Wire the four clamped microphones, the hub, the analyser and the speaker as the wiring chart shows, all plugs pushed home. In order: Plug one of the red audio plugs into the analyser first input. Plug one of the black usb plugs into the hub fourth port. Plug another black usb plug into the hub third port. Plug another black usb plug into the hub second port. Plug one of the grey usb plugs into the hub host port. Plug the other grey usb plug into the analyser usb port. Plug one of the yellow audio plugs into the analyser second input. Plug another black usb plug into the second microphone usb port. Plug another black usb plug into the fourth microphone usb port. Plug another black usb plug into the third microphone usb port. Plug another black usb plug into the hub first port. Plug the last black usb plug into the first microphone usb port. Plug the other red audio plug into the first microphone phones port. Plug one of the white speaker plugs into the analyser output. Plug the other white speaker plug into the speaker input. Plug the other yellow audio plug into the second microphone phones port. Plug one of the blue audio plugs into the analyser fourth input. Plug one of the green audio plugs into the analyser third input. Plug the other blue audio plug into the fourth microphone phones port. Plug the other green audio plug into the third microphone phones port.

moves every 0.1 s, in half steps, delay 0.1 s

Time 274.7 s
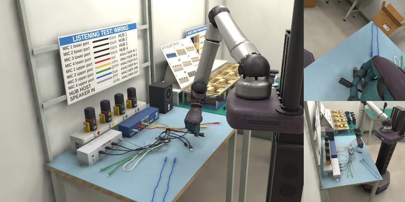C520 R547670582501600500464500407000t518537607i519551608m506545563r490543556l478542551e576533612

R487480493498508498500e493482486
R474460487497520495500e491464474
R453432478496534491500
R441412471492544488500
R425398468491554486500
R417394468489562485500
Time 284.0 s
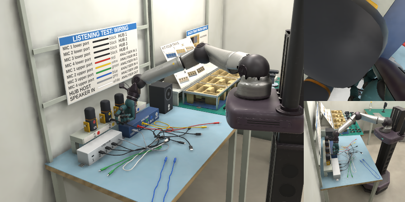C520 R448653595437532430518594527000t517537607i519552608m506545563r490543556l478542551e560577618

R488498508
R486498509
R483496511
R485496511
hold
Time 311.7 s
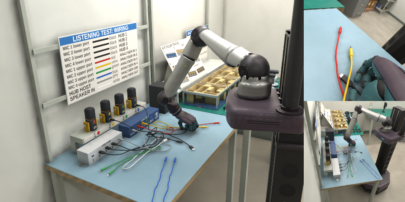C520 R541681618504598517597500477003t517534606i518560608m506543574r490540566l479539560e556555613

Ri501495500
Rt500501500i501495500
Rt500502500i501495499
Rt500501499i500497498
Rt501508496i501491495m500500497r500500498l500500498
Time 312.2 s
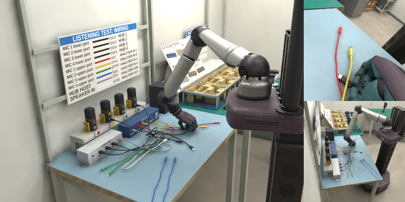C520 R541681618504598517597500477000t517536606i519555608m506543574r490540566l479539560e556555613

R500498498t501508495r500500497l501500497
R500494498t501505497i501494497m500500497
R500490498t501506497m500500497r500500497l501501497
R502482498m500500497r500500497
R502472498t501507497i501493497m500500497l500500498
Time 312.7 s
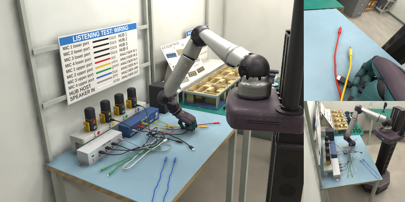C520 R541680618504598517597500477000t518537606i519553607m506544570r490540562l479540556e556555613

R502458498t501508496m500500497r500501497l500500498
R502450498t501509496i502492496m500500497l500500498
R500458500i502492495m500500497r500501497l500501498
Rt501509495m500500497l500501498
Rt502510495i497492494m500501498r500501498
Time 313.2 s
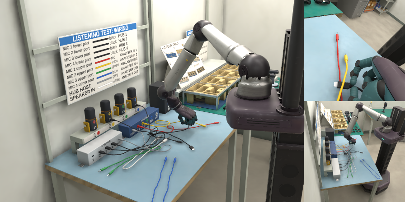C520 R541672618504598517597500477000t516537606i525551608m506544564r490541557l478541552e558548612

R502496498t503511494i496491493l500501499
R502498498i498490493m500501499r500501499
Rt504511494r500501499
Rt502511494
Rt502512494
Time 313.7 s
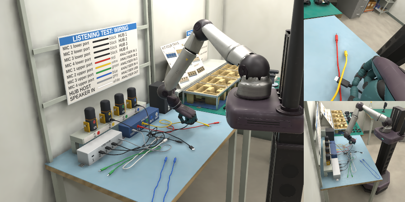C520 R541672618504598517597500477000t517537606i519552608m506545563r490542556l478542551e558548612

R500500498i503489493
Rt502512493i503488492
Rt502513493
hold
Rt502513492i503487491
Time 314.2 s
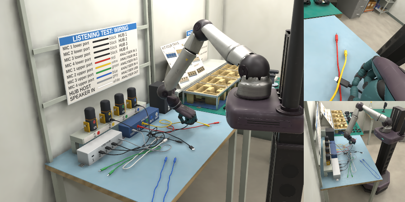C520 R541672618504598517597500477000t517538607i519552609m506545563r490543556l478542551e558548612

Rt502514492
hold
Rt502514491i503486490
Rt502515491
hold
